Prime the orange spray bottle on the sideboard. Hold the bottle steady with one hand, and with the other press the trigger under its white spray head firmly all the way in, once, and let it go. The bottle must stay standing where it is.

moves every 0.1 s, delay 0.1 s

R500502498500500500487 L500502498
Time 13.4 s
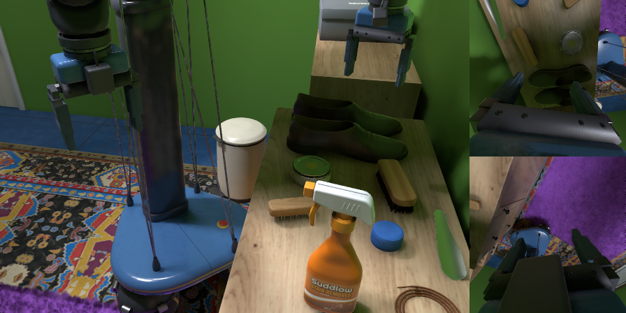C533 R449582392500600500417500444094e424548462 L569583452500600499417501556094e527542518

R505503496499499498500 L497502492498499501500
R513506492496496495473 L493502482494497502500
R522508489494494492500 L489502471490495503500
R529510486492492489460 L486503463487493504500
R532510484491491488500 L484503459485493505500
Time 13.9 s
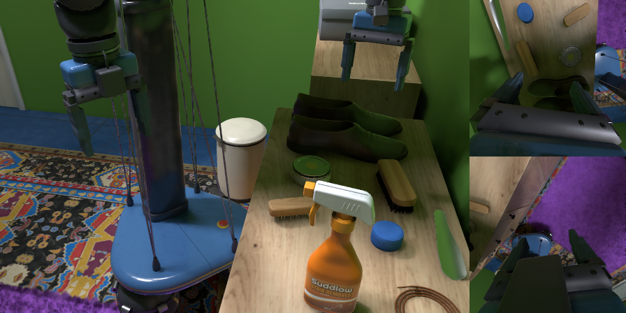C533 R456584389509599493421503439076e424549463 L565583444497599488414504551094e527542517

R533510484491490487472 L484502459485493505500
R533510485490490487500 L484501459485492505500
R533510485490491487486 L484501458484492505500
R532509485491491487500 L484501458484492505500
R533509485491491487486 L485501458484492505500
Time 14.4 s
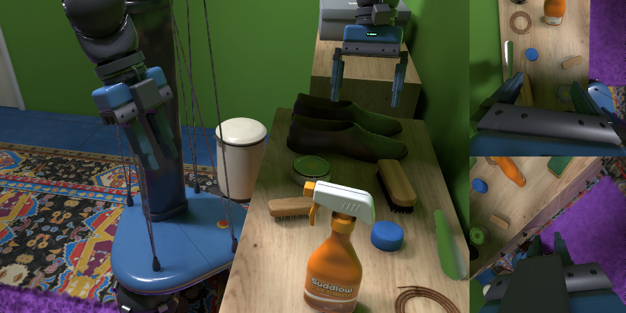C533 R474588381534592480435508425027e425549464 L556583422492591460407507536094e524541515

R533509485490491487500 L485501458484493505500
R533509485490491487487 L485501459484493505500
R533508486490490487500 L485501459485492505500
R533508486490490487500 L485501459485492505500
R532508486491491487500 L486500459484492505500
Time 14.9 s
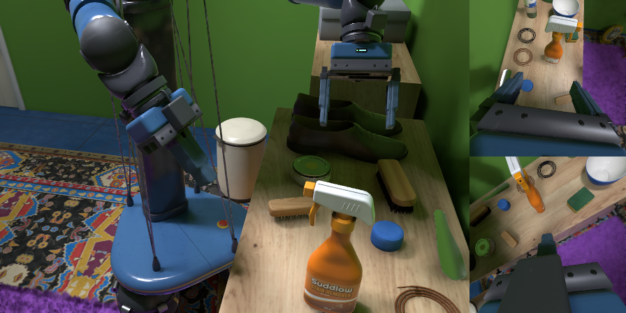C533 R492592375559576473451507413000e426548463 L548583401491575434402506520094e521540511

R533509486491491487500 L486500458484492505500
R530508486491491488500 L487501461485493504500
R526507488492492490500 L489501466487494504500
R521507490494494492500 L492501473490495503500
R515506492496496494500 L494501479493497502500
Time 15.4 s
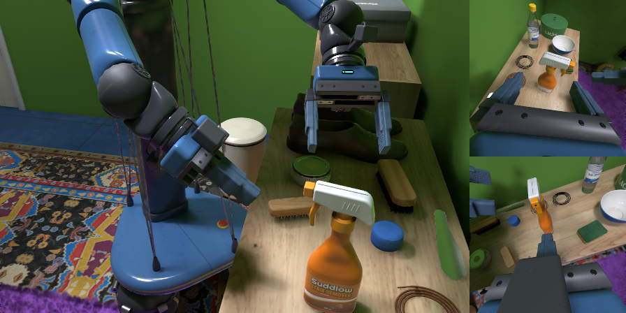C533 R508595369577558473466502406000e431542454 L541582382496555416400501506094e519534504

R509504494497497497500 L497503487496498501500
R504504496 L499503493
R501504497500500499500
hold
hold
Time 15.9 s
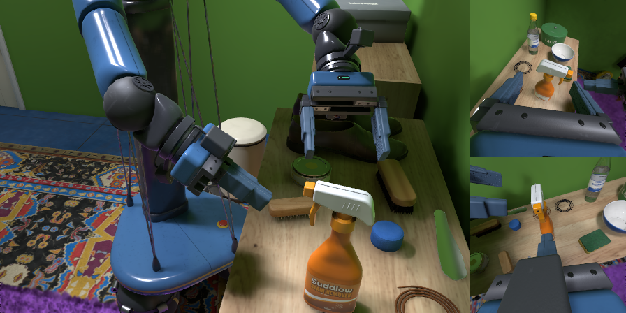C533 R511595368581553474469500405000e433538450 L539581378497550413400500503094e518531500

hold
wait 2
R501505495 L501505495
R501507494 L501506493
hold
L500505495
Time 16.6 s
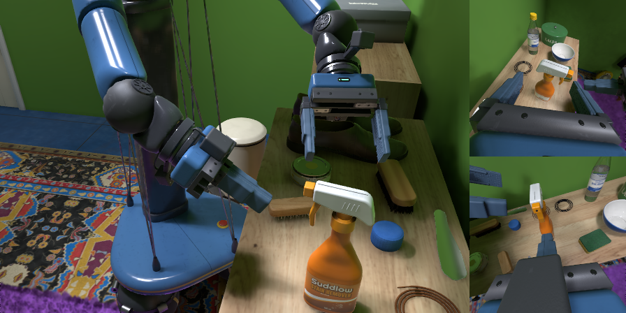C533 R511596367581553474469500405000e433537449 L540582377497550414400500503094e518529499

hold
hold
hold
L501503496
hold
Re499512510 Le500514509
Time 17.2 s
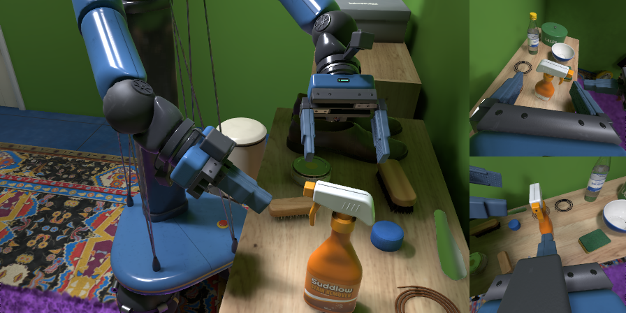C533 R511596367581553474469500405000e433537448 L539582377497550414400500503094e518529499

R500503496 L500503496
Re498517512 Le500519511
Re498519512 Le500520511
Re498521512 Le500522511
R501502497e499519511 Le500521510
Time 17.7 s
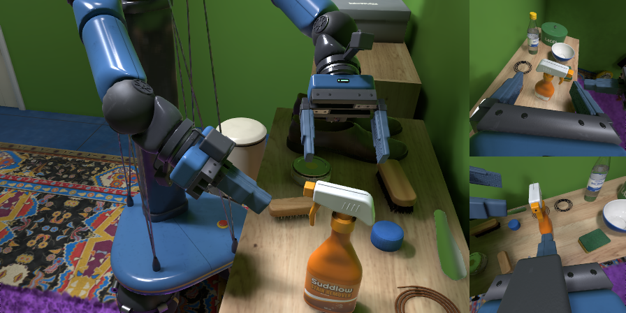C533 R511596367581553474469500405000e433542450 L539582377497550414400500503094e518534500

Re499520511 L501502497e500522510
Re499521510 L500502497e500523510
Re499522510 L500502497e500524509
R500503498e499523510 Le501524508
Re499524509 Le501524508
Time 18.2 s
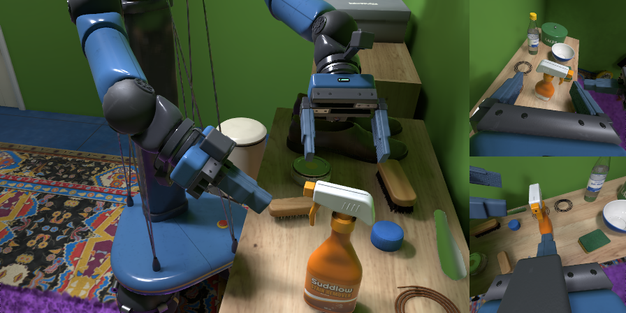C533 R511596367581553474469500405000e432551452 L539582377497550414400500503094e518543502

Re500524508 Le501525507
Re500524507 Le501525506
Re500524506 Le501525506
Re501524505 Le502524505
Re501523505 Le502524504
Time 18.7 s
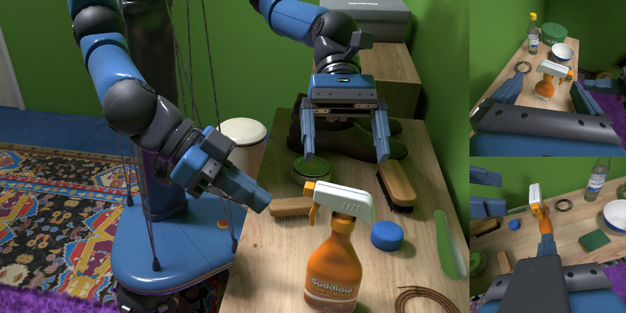C533 R511596367581553474469500405000e431562454 L539582377497550414400500503094e517554503

Re501522504 Le502523504
Re502521503 Le502522503
Re502521502 Le502522502
Re502521502 Le503522502
Re503521501 Le503521501
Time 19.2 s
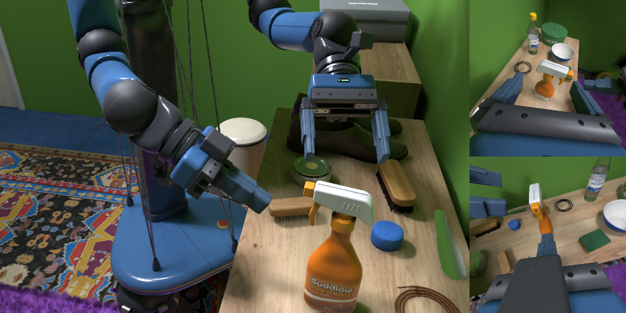C533 R511596367581553474469500405000e431573454 L539582377497550414400500503094e518565502

Re503520500 Le503521501
Re503519500 Le503520500
Re503518499 Le503519500
R500502498e504518499 Le503518499
Re504518498 Le504518499
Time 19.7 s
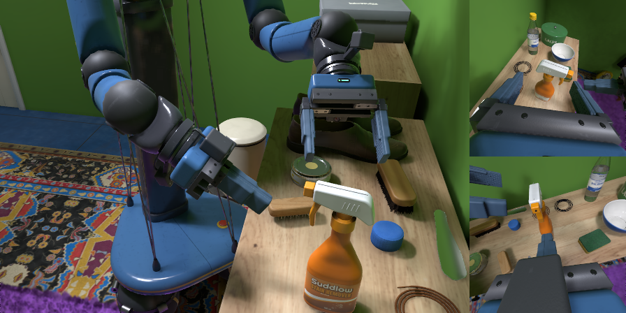C533 R511596367581553474469500405000e432584452 L539582377497550414400500503094e518574500

Re504518498 Le504518499
Re504517497 Le504518498
Re505517497 Le504517498
Re505516496 Le504516497
Re505516496 Le504516497
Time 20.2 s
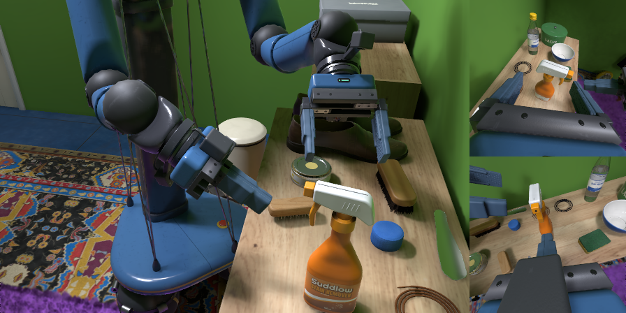C533 R511596367581553474469500405000e433593450 L539582377497550413400500503094e519583498

Re505516496 Le504516497
Re506515495 L500502498e505515497
Re506514495 Le505515497
Re506512496 Le505513497
Re505510496 Le504510498
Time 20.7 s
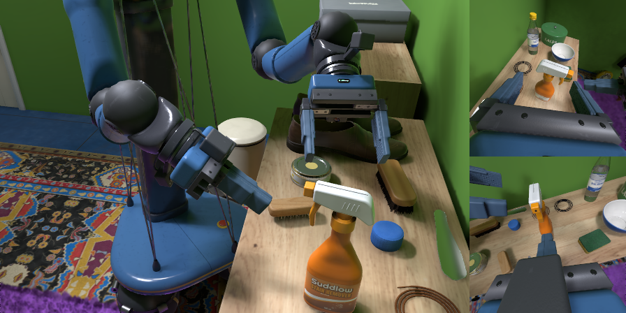C533 R511596367581553474469500405000e434601447 L540582377497550414400500503094e520590495

R500503498e505508497 Le504509498
Re505508497 Le504508499
Re505507498 Le504508499
Re505505498 L500503498e504507499
Le504506500
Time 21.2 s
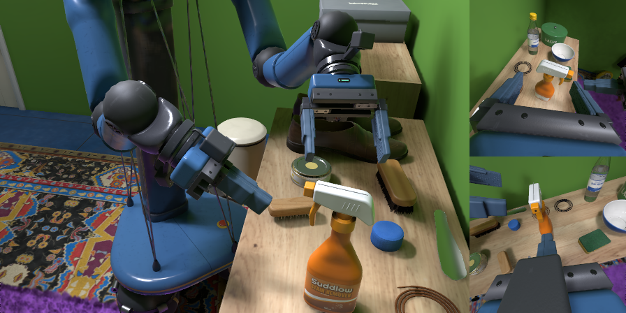C533 R511596367581553474469500405000e435606444 L540582377497550414400500503094e520594492

hold
Re504502500 Le503504501
hold
hold
hold
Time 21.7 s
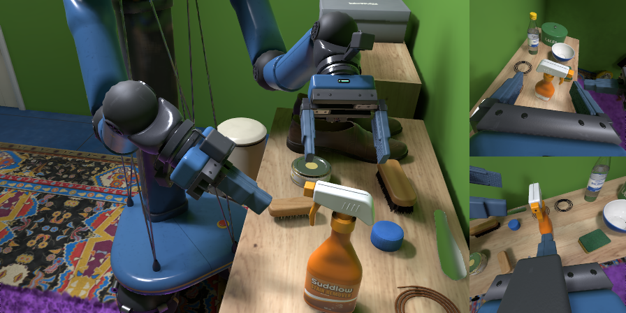C533 R511596367581553474469500405000e435608443 L540582377497550414400500503094e521596492

hold
R501504499 L499514494
R503505499 L498525491
R505506499 L498534491
R505507499 L498538492
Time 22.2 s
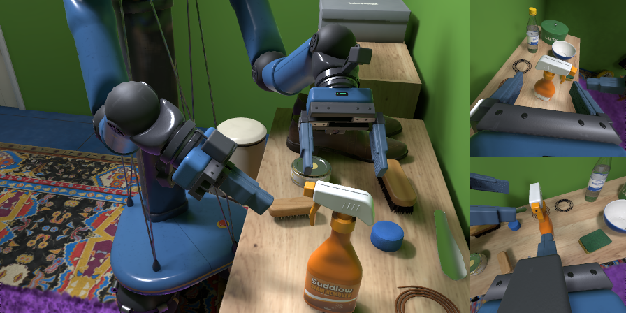C533 R512596367581553474469500405000e436608444 L539589375497550414400500503094e520597492

R505507499 L498540493
R505507499 L498539492
R505507499 L498539490
R505507499 L498538486
R505506499 L499535480
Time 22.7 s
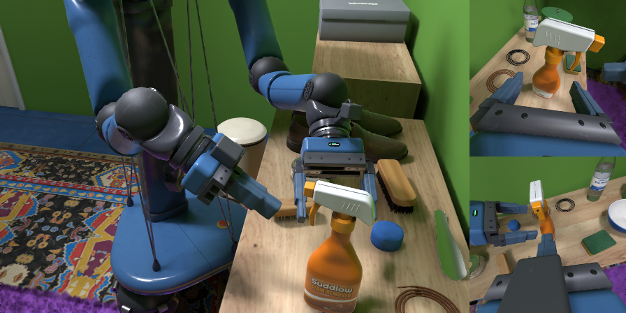C533 R515599368581553474469500405000e437609445 L538609371497550414400500503094e518601495

R506506499 L499531476
R506507499 L499525476
R505507499 L499519477
R504506499 L499513481
R503505499 L499510485500500500460
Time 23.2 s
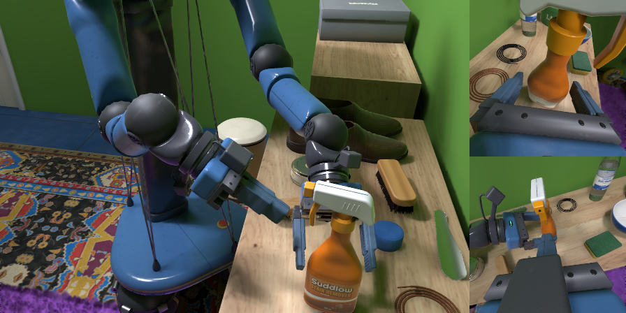C533 R518601368581553474469500405000e438609445 L537622361497550414400500503094e519591488

R502504499 L500506491500500500460
R502503499 L501504494500500500460
R501503499
L501503496
L501502496500500500460
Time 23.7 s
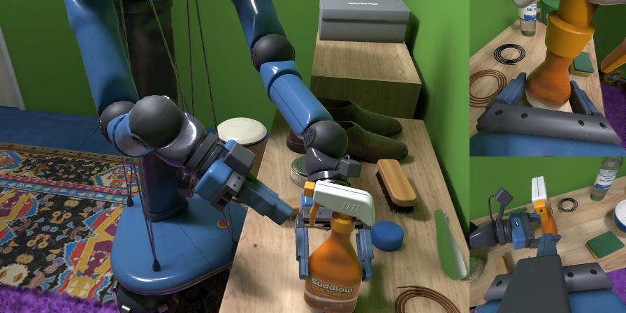C533 R519602368581553474469500405000e438609446 L537624359497550413400500503079e519584484

L501502496500500500490
L501502496500500500490
L501502496500500500490
hold
R500502498
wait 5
R500501500 L500501496
hold
hold
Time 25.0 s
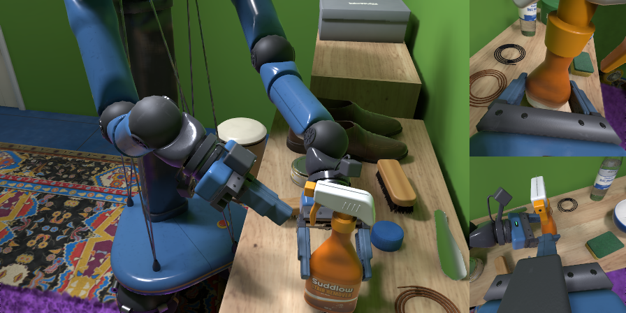C533 R519602368581553474469500405000e438609446 L537624359497550413400500503079e519585485

hold
R505501496500500501500 L500502496
R511500494 L500504495
R514500494
R513502495
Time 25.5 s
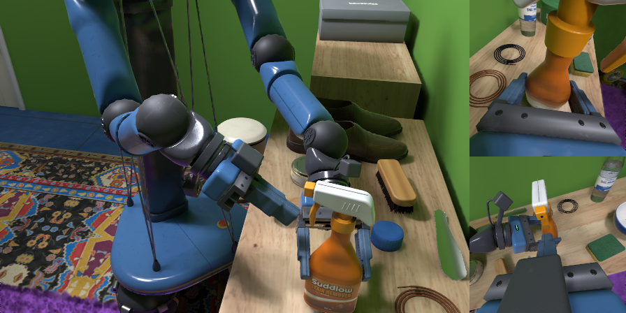C533 R522602367580554474469500405000e440607445 L537624358497550413400500503079e519584484

R511502495 L500505496
R509500495 L500505496500500499500
R509499495 L499506496500500498500
R510500496 L497506497499501496500
R511499496 L496507497499501495500
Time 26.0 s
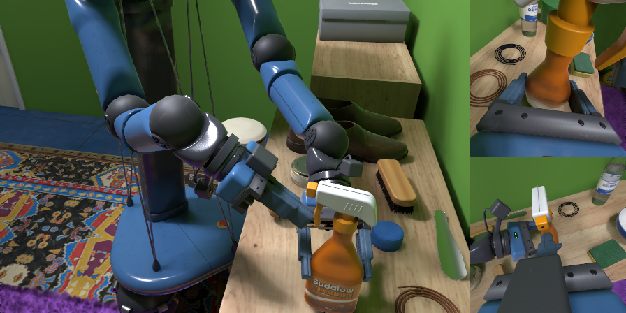C533 R526601365580554474469500405000e443604443 L538623358498549413400499502079e519584484

R511498496 L495508497500501495500
R510497496 L494510497500501495500
R509496496 L494510497500501494500
R507496497499499498500
hold
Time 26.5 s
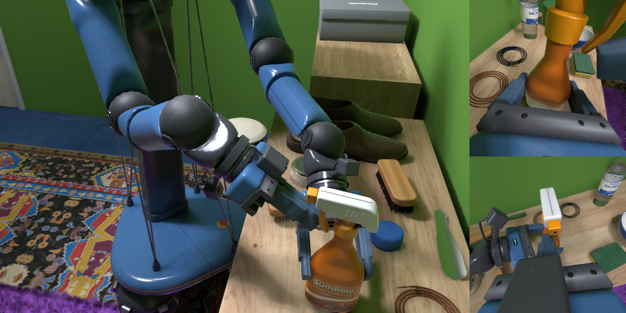C533 R529601365579555474469500405000e445602442 L538623358500548412400502501079e518586485

hold
R501497500 L495508497501502497500
R495497501 L497507497502502499500
R489497503 L497506497502502500500
R483498505 L498506497502502500500
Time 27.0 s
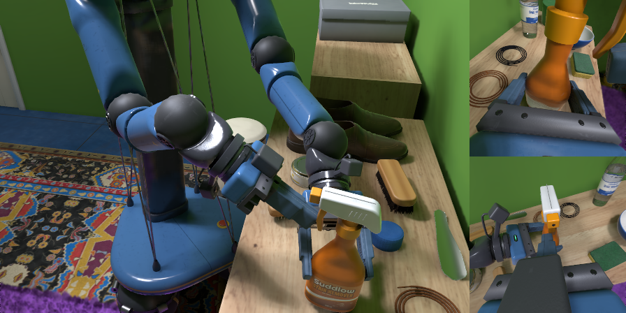C533 R527601365580554474469500405000e444603442 L538623358498549413400499502079e519585485

R477498506 L499506498500501500500
R474498506500500500540 L500505499498500502500
R474495506500500500540 L500505500498500502500
R475493506500500500540 L501505500498500503500
R476491505501500500540 L501505499498500503500
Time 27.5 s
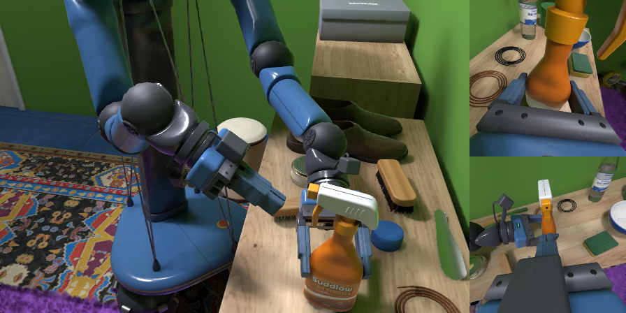C533 R514597370580553474469499405009e438609445 L537623359497545411400499503079e519589487

R479491505501499500540 L501505499498500502500
R484492504500499500540 L501505498499500501500
R488494502500500500540 L501505498500500501500
R492496500500500500535
R495498499 L500505497
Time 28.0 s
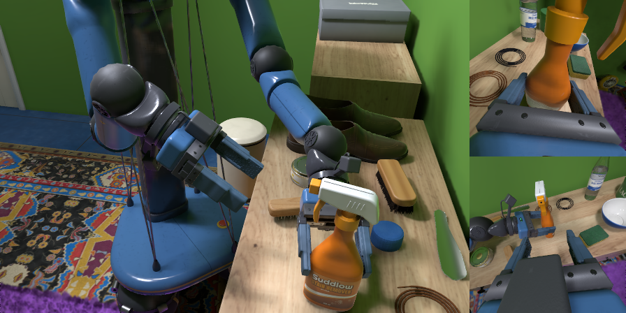C533 R505592373580553474470499405081e433611446 L538623360496541409400498503079e519592489

R498499499
hold
hold
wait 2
L500503497501500501515
L500501497500500500500
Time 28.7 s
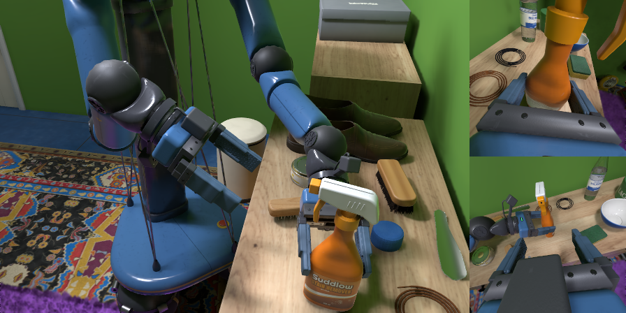C533 R504591373581553474470499405094e433611445 L538623360496541409400498503079e519593489

hold
hold
hold
L500502498
L501499503
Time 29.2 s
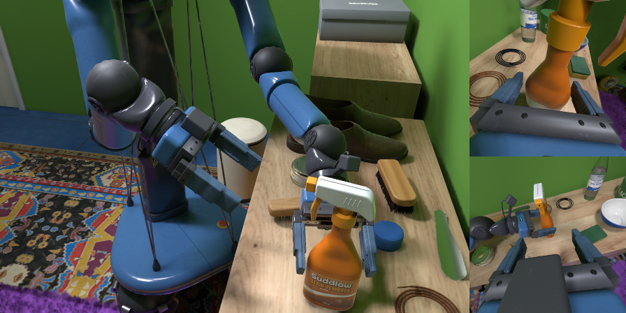C533 R504591373581553474470499405094e433611445 L538623360496541409400498503094e519593489

L501495510
L501487520
R500502499 L501478528
L502470532
L502466531
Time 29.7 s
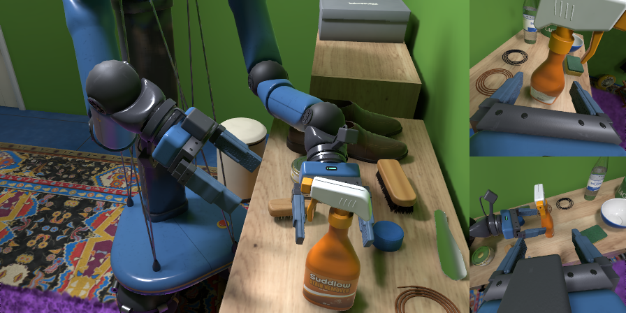C533 R504591373581553474470499405094e433611445 L538614372496541409400498503094e518605498

L501465527
L500468522
L501476515
L501484509
L500492503
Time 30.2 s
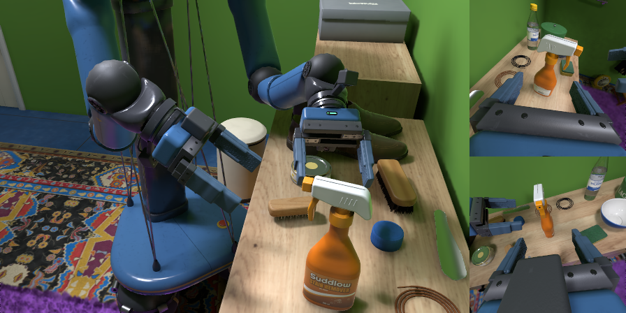C533 R504591373581553474470499405094e433611445 L539597385496541409400498503094e518611504

hold
hold
hold
hold
hold
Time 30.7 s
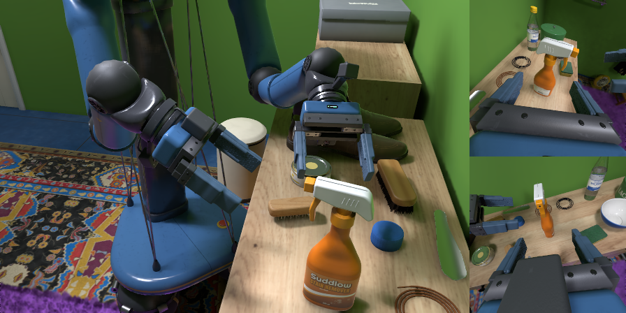C533 R504591373581553474470499405094e433611445 L539596386496541409400498503094e518611504

hold
hold
hold
hold
hold
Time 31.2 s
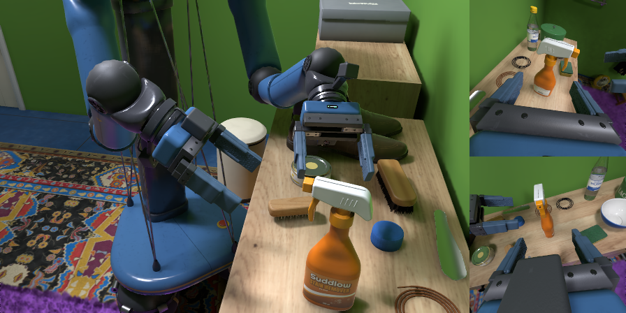C533 R504591373581553474470499405094e433611445 L539596386496541409400498503094e518611504

hold
hold
hold
hold
hold
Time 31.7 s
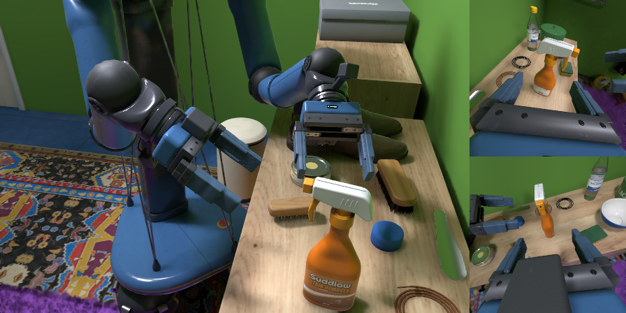C533 R504591373581553474470499405094e433611445 L539596386496541409400498503094e518611504

hold
hold
hold
hold
hold
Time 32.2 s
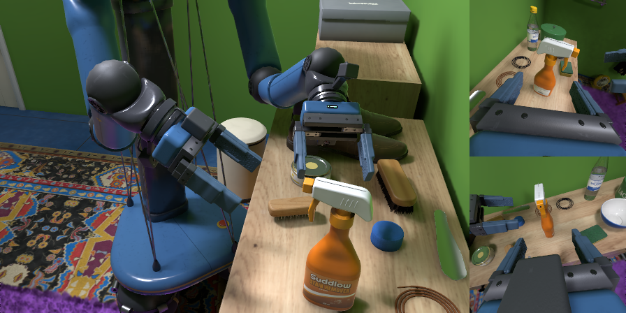C533 R504591373581553474470499405094e433611445 L539596386496541409400498503094e518611504

done
